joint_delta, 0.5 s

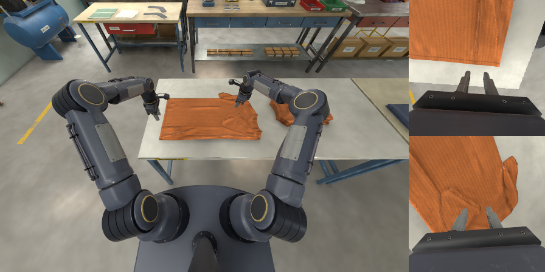R joints 15 62 31 57 -50 58 129, 687 -208 943, 25 9 -96, 92 -35 20, 44. L joints 13 51 11 71 -32 61 -80, 586 279 932, -1 -1 -100, -100 0 1, 30. Torso joints 579. Base. Head 0 58. Camera 44 0 1578, 53 0 -85, 0 -100 0

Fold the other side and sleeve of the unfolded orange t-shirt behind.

R499505500492501503497500 L499505500493500504498500 B559495501 E499500
